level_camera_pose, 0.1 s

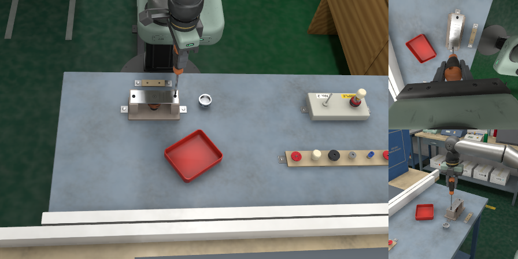R 49 832 721, 0 100 0, -30 0 95, 33. Base. Camera 1067, 9 85 52, 99 -10 0
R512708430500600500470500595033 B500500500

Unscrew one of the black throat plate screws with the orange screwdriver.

R512708430500600500518500598000
